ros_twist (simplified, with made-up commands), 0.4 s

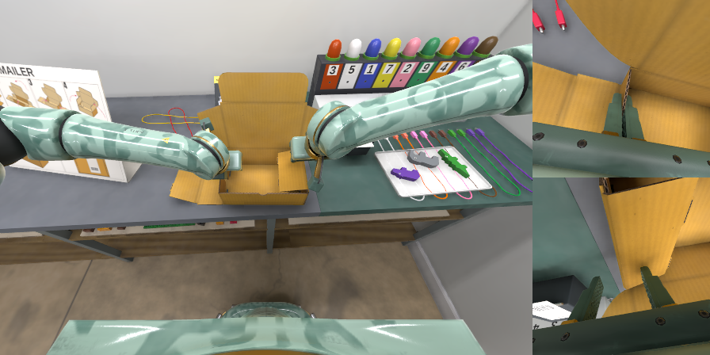R 516 -109 92, 49 3 -87, -7 100 -1, 55. L 530 118 46, 58 1 -82, 2 -100 0, 2. Base. Head 0 54. Camera 177 0 471, 58 0 -81, 0 -100 0

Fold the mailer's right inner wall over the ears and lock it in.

right_twist: {linear: {x: -0.001, y: 0.013, z: -0.041}, angular: {x: 0.00, y: 0.00, z: 0.00}}
right_gripper: {position: 0.048}
left_twist: {linear: {x: 0.000, y: 0.000, z: 0.000}, angular: {x: 0.00, y: 0.00, z: 0.00}}
left_gripper: {position: 0.000}
cmd_vel: {linear: {x: 0.000, y: 0.000}, angular: {z: 0.000}}
head: {pan: 0.00, tilt: 0.00}
